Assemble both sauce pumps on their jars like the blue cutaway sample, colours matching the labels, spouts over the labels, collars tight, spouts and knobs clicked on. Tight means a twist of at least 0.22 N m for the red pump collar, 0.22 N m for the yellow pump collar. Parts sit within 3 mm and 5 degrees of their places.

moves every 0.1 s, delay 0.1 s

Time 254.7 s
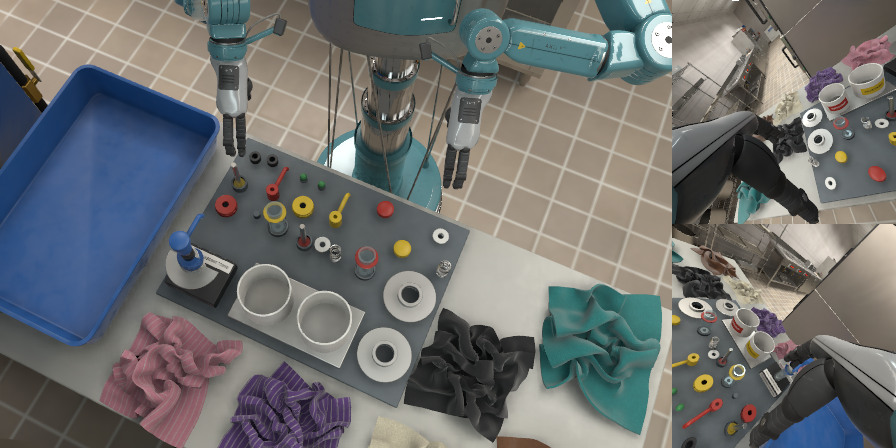C568 R457747401500600500491500400096t515488623i521606624m504606625e433745475 L551745384500600500509500600096t515512623i521394624m504394625e626706409

hold
Rt500506501i500494501m500494500 L507499500
R500500500500501500500t500511501i500489501m500488500 L518498500
Rt500511501i500488501m500488500 L532496500
Rt500506500m500494500 L544495500
Rt500509501i500495501m500498500 L552494500
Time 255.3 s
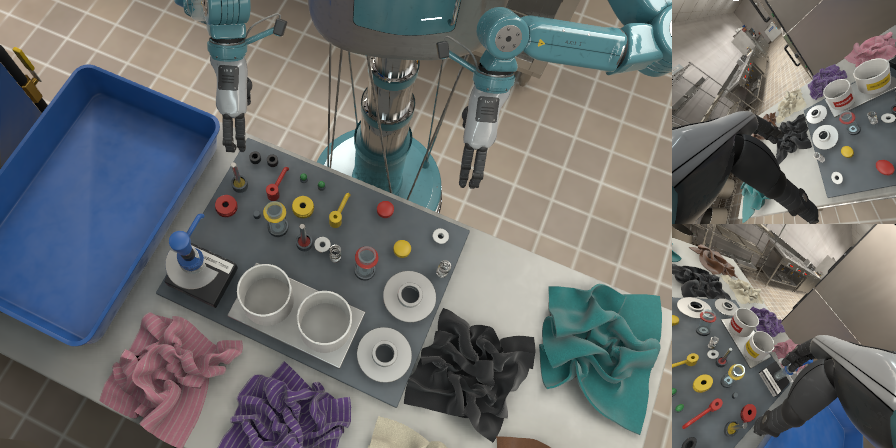C568 R457747401500600500490500400079t515499624i521593626m504594625e433745475 L563743384500600500509500600096t515512623i521394624m504394625e638703416

Rt500502500i500499500m500498500 L554494500
Rt500505500i500498500 L555494500e545478543
Rt500514500i500492500m500495500 L555493500
Rt500501500i500499500m500497500 L554493500
Rt500507500i500496500m500496500 L553494500
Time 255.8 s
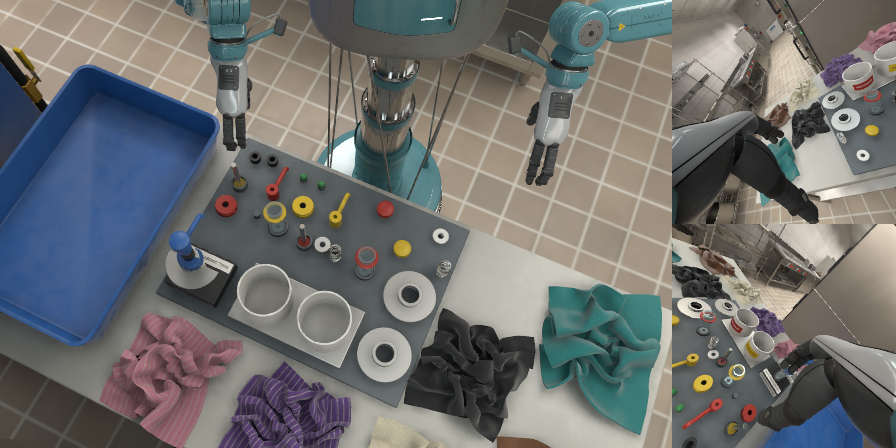C568 R457747401500600500491500400062t515511625i521586626m504590625e433745475 L591740384500600500509500600096t515512623i521394624m504394625e661693439

Rt500493499i500503499m500499500 L545495500
L533496500
Rm500501500 L519497500
Rt500497500 L508499499
hold
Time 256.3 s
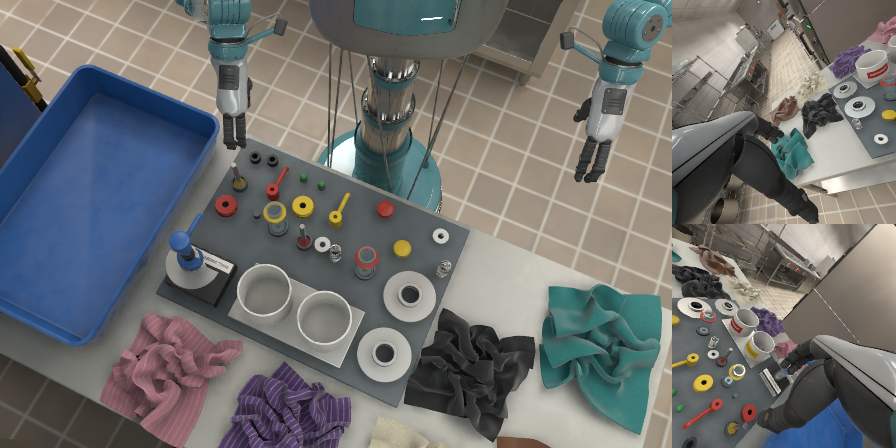C568 R457747401500600500491500400070t515504624i521589625m504589625e433745475 L606738384500600500509500600096t515512623i521394624m504394625e667687453

hold
hold
B501503497
B504512491
B508523482
B513535473
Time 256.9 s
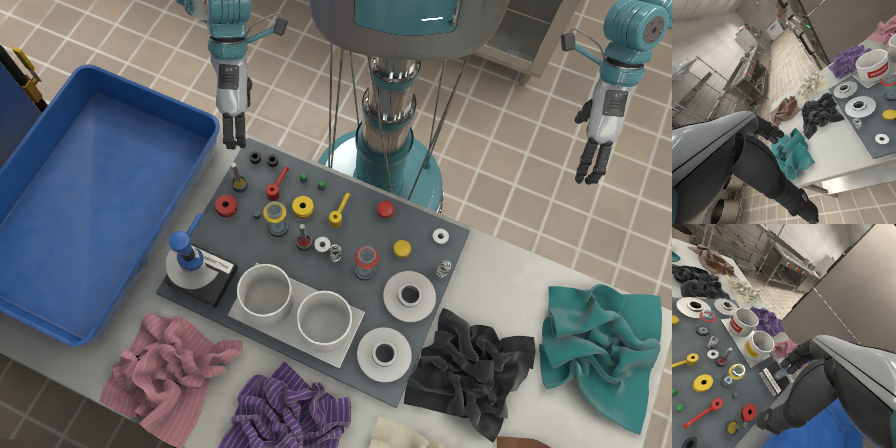C568 R457747401500600500489500401071t515504624i521589625m504590625e438745476 L607738381500600500511500599096t515512623i521394624m504394625e671687447

B517544466
B520551460
B522556456
B523559454
B523560453
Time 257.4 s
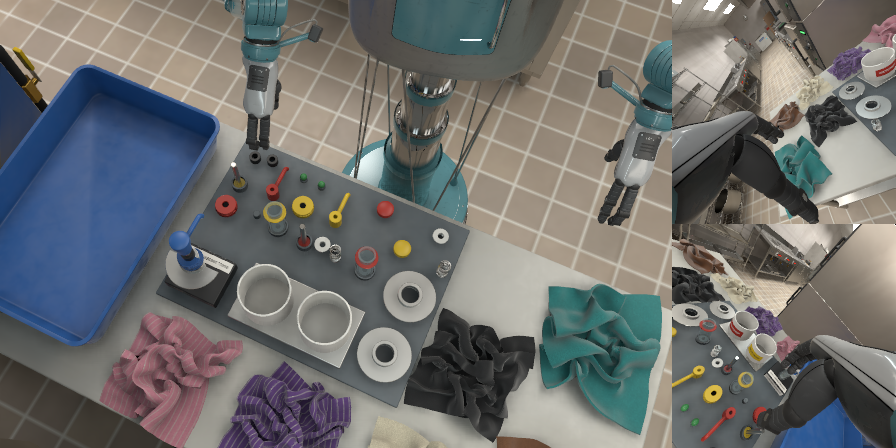C568 R472747400500600500475500403071t515504624i521589625m504590625e464745477 L617738358500600500525500597096t515512623i521394624m504394625e690687412

B522558454
B520553458
B518546463
B515538469
B511529477
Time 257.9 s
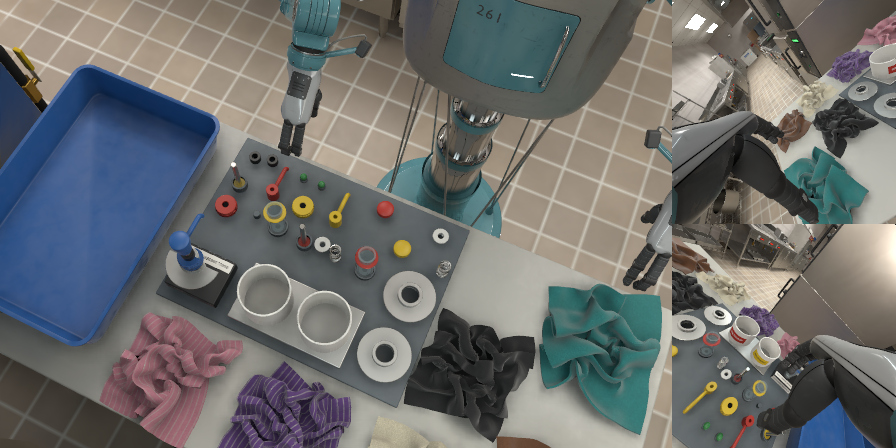C568 R487747396500600500460500409071t515504624i521589625m504590625e490745474 L623738332500600500540500592096t515512623i521394624m504394625e703687376

B506518486
hold
hold
hold
hold
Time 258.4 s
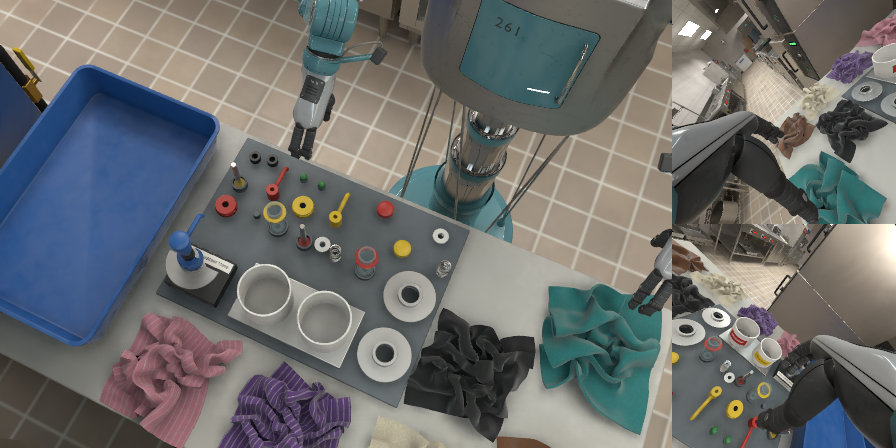C568 R489747395500600500456500410071t515504624i521589625m504590625e493745473 L623738327500600500543500590096t515512623i521394624m504394625e705687370

hold
hold
hold
hold
hold
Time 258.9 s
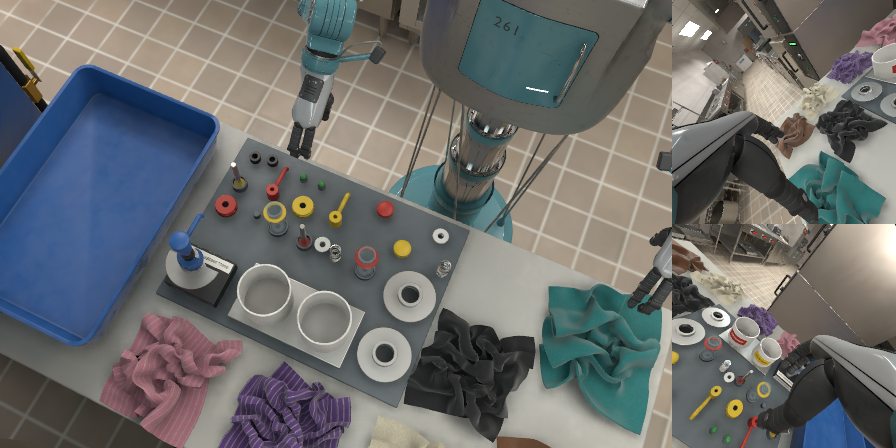C568 R490747395500600500456500410071t515504624i521589625m504590625e494745473 L624738327500600500543500590096t515512623i521394624m504394625e705687370

hold
hold
hold
Re498503496 Le500503500
R500499500e496506493 L500499500e500506500
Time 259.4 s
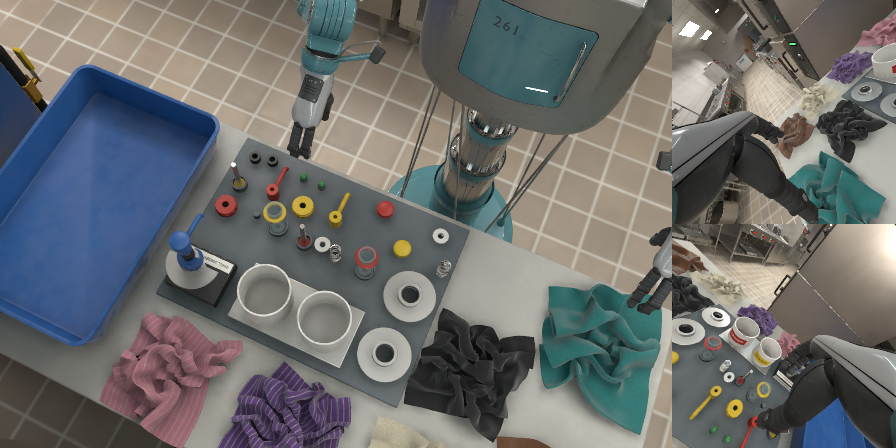C568 R490747395500600500456500410071t515504624i521589625m504590625e493745472 L624738327500600500543500590096t515512623i521394624m504394625e705687370

Re494508491 Le500509500
Re494509490 Le500510500
Re493510488 Le500512499
Re492511485 Le500513499
Re491512483 L500499500e499515499
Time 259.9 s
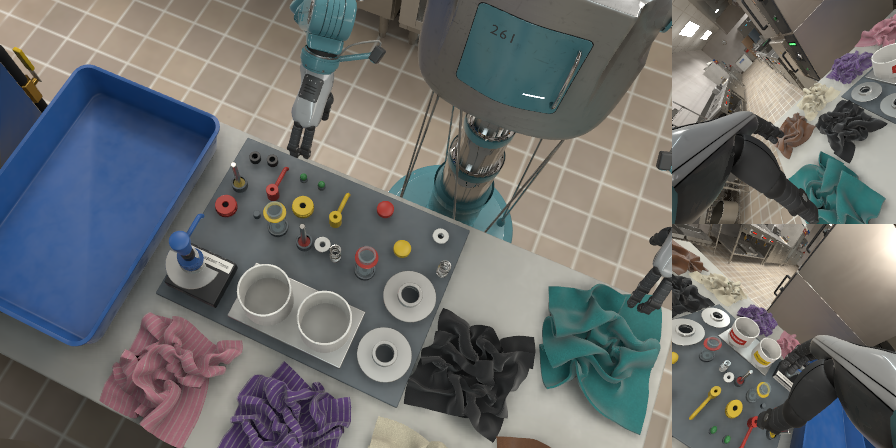C568 R490747395500600500456500410071t515504624i521589625m504590625e490750467 L624738327500600500543500590096t515512623i521394624m504394625e705693370

Re488511483 Le499516498
R500499500e479504488 Le499517497
Re471496494 Le498518497
Re470492497 Le498519496
Re473491498 Le497519496
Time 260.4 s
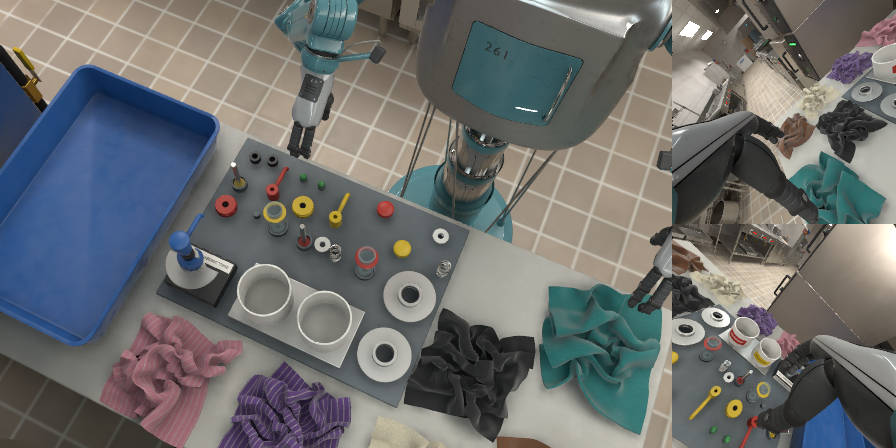C568 R490747395500600500456500410071t515504624i521589625m504590625e479751462 L624738327500600500543500590096t515512623i521394624m504394625e704702368

Re476492498 Le497518495
Re479493497 Le497518495
Re482495495 Le496518494
Re485497494 Le496518494
R500501500e488497495 L500501500e496515494
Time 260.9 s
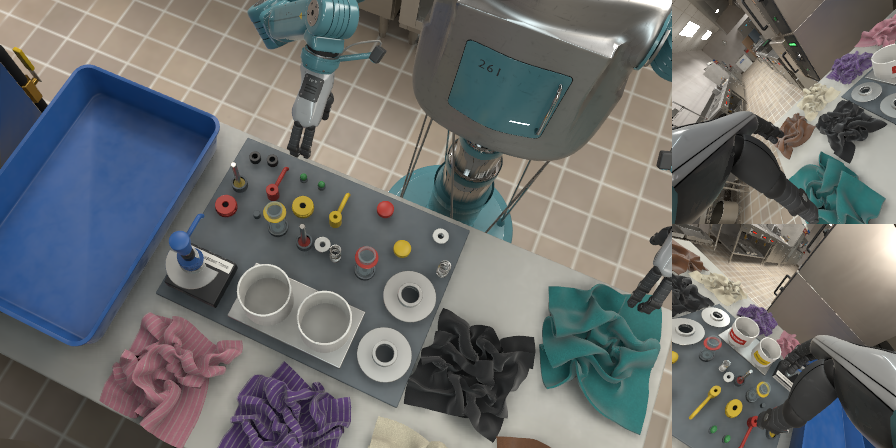C568 R490747395500600500456500410071t515504624i521589625m504590625e468748460 L624738327500600500543500590096t515512623i521394624m504394625e703711366

Re490497497 Le497513495
Re492498498 Le497510495
Re495499498 Le497508496
L500501500
R500501500e498500500 Le499503499
